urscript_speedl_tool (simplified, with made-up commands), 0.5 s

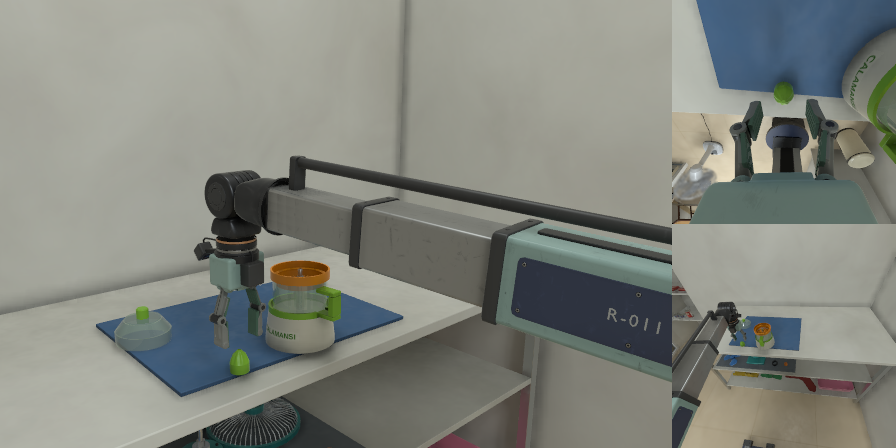R -153 372 880, 0 100 1, 66 0 75, 56. Base. Camera 446, 0 21 98, 100 -1 0

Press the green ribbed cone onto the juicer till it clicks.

speedl(in_tool([0.000, 0.000, 0.078, 0.00, -0.02, 0.00]), a=5)
rq_move(106)
set_base([0.000, 0.000, 0.000])
